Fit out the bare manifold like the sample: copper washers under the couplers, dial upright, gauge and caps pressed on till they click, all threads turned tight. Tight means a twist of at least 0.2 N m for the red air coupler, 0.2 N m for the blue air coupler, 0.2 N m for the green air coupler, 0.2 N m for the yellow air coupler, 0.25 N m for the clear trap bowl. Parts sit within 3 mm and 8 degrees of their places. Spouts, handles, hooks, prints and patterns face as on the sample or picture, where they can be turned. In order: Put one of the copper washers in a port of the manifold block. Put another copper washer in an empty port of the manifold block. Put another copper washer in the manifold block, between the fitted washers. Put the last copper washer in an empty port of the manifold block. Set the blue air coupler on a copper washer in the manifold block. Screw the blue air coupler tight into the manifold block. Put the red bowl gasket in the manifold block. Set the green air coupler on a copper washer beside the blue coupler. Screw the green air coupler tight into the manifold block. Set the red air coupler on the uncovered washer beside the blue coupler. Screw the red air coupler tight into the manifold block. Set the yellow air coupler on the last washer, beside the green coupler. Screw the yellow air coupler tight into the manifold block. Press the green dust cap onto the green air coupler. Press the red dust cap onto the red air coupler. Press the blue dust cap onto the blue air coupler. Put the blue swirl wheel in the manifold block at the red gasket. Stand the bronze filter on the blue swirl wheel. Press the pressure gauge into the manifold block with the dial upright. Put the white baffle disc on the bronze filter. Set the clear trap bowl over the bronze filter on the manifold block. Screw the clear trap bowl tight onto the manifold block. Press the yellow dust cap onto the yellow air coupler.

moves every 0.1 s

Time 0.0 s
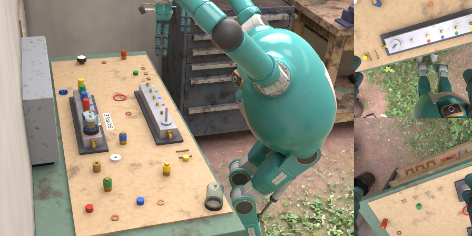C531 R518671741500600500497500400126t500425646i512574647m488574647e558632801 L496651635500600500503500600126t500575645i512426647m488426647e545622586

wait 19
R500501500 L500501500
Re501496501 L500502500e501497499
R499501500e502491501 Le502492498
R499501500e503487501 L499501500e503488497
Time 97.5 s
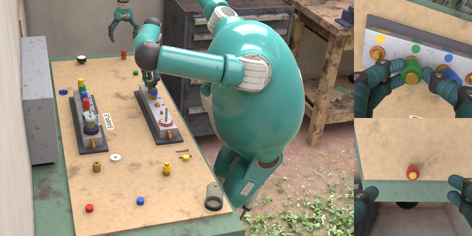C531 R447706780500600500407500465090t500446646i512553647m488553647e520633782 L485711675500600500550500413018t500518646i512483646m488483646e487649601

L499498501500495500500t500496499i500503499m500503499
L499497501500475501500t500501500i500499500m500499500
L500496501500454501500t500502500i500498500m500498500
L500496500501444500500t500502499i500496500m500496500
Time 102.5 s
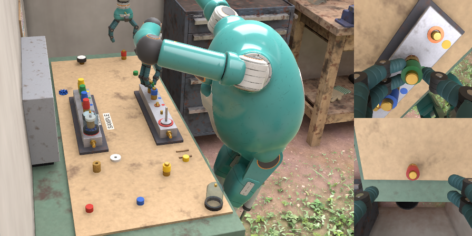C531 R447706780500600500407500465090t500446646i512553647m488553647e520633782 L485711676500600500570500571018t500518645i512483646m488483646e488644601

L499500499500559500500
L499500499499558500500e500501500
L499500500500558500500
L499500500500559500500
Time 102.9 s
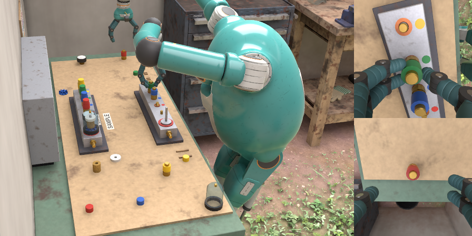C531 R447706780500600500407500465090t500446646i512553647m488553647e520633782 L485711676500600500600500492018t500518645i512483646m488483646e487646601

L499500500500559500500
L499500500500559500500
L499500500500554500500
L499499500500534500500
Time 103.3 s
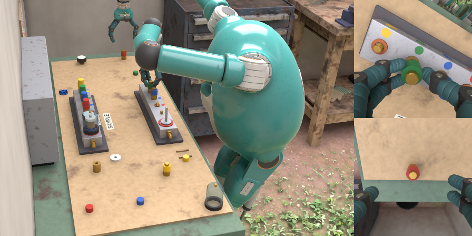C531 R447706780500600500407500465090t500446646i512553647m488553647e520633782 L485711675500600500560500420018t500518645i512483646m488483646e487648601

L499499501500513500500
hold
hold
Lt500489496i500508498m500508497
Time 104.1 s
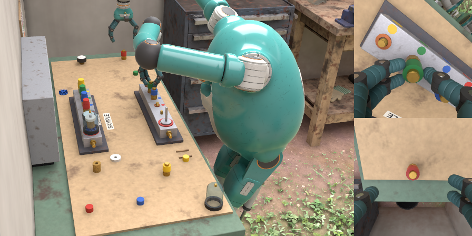C531 R447706780500600500407500465090t500446646i512553647m488553647e520633782 L485710676500600500583500445023t500522646i512482646m488482646e487647601

L500498500500442501500t500502499i500496500
L500500500501441500500i500498500m500497500e501491500
L500501500501441500500i500499500
L500500500500442500500i500499500m500498500
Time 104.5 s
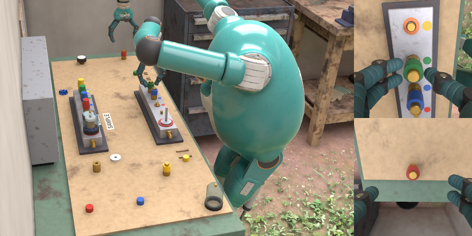C531 R447707780500600500407500465090t500446646i512553647m488553647e520633782 L485710676500600500596500528027t500523645i512479646m488479646e488644601

L500500501500442500500
L500500501500442500500t500501500i500498500
L500500500500442500500
L500500500500441500500
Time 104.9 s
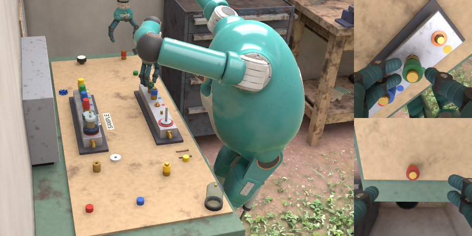C531 R447706780500600500407500465090t500446646i512553647m488553647e520633782 L485710676500600500540500592029t500524645i512477646m488477646e488642602

L500500500500441500500
L500500500500442500500e502490502
L500500500500442500500
L500500499500442500500
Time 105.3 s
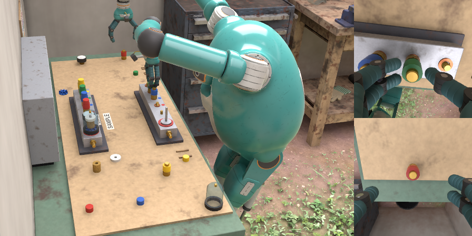C531 R447706780500600500406500465090t500446646i512553647m488553647e520633782 L485710676500600500456500590030t500524645i512477646m488477646e489638602

L499500499500441501500
L500500500500441500500
L500500500500442500500e504487504
L499500500500442500500
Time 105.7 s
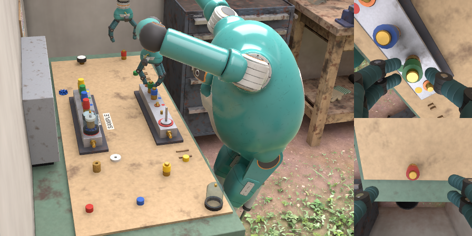C531 R447706780500600500407500465090t500446646i512553647m488553647e520633782 L484710676500600500403500524030t500524645i512477646m488477646e490633603

L500499500500442500500
L501500499500441500500
L500500499500441500500
L500502500500441500500
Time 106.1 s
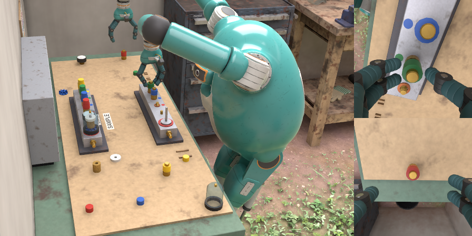C531 R447706780500600500407500465090t500446646i512553647m488553647e520633782 L484710675500600500420500440030t500524645i512477646m488477646e492628605

L500504500500446500500t500497500i500503500m500504500
L500504500500466500500t500496500i500504500m500505500
hold
Lt500496500i500504500m500505500
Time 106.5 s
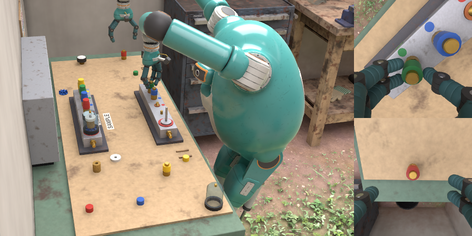C531 R447706780500600500407500465090t500446646i512553647m488553647e520633782 L484711676500600500450500413022t500521645i512481646m488482647e493625606

Lt500501500i500504500m500505500
L500500500500500500500m500501500
Lt500493498i500504499m500505498
Lt500476489i500516493m500518492
Lt500463479i500528486m500529485
Lt500461474i500531483m500532482
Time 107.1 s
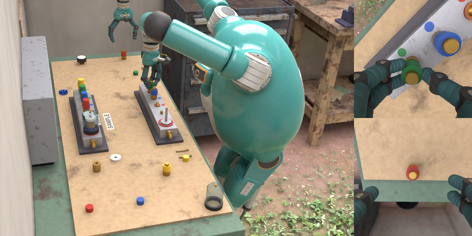C531 R447706780500600500407500465090t500446646i512553647m488553647e520633782 L484712675500600500450500413016t500518644i512484645m488485646e493625606

L501499500500504500500t500462476m500532483
L501499500500525500500t500467480i500527486m500528486
L500499501500547500500t500472485i500523490m500524489
L500499501500557500500t500469483i500525489m500526488
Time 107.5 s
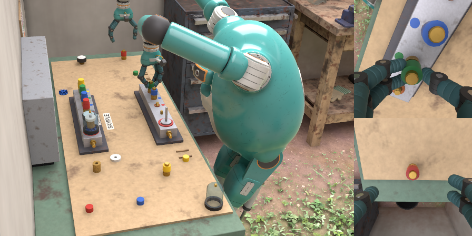C531 R447706780500600500407500465090t500446646i512553647m488553647e520633782 L484712676500600500417500445016t500518644i512484645m488485646e492628605

L500499500500560500500
L500499500500560500500i500525488e497509498
L501499500500559500500t500471484i500524489m500525488
L501499500500559500500t500471485
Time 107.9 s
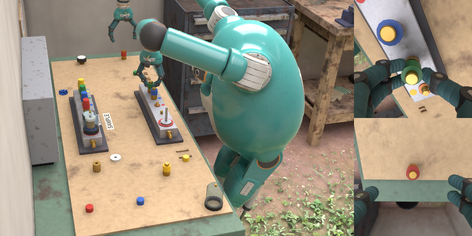C531 R447706780500600500406500465090t500446646i512553647m488553647e520633782 L484712676500600500404500529016t500518644i512484646m488485646e490633604

L500499500500560500500
L500499500500560500500t500467481i500527487m500528486
L500499500500559501500t500464478i500530485m500531484
L500499499500560500500t500463476i500531484m500532483
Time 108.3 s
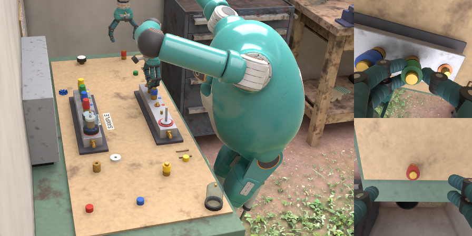C531 R447706780500600500407500465090t500446646i512553647m488553647e520633782 L485712676500600500463500593016t500518644i512484646m488485646e489638603

L500499499500559500500
L500499499500559500500
L500499499500560500500e499504499
L499499499500559500500
